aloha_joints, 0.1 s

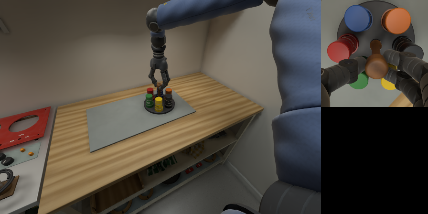R joints 126 31 -128 96 -70 28 -70, 819 -232 1025, 0 1 -100, -77 -63 0, 22, tips 0 -22 175, 15 22 177, -15 23 177. Torso joints 609. Base. Camera 139 -31 1434, 73 -23 -64, -30 -95 0
[2.199, 0.543, -2.227, 1.673, -1.217, 0.493, -1.214, 0.15, 0.000, -0.022, 0.175, 0.015, 0.022, 0.177, -0.015, 0.023, 0.177, 0.609, 0.000, 0.000, 0.000]

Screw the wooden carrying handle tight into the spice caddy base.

[2.165, 0.565, -2.166, 1.663, -1.270, 0.466, -0.782, 0.05, 0.000, 0.000, 0.166, 0.015, 0.004, 0.171, -0.015, 0.004, 0.170, 0.609, 0.000, 0.000, 0.000]
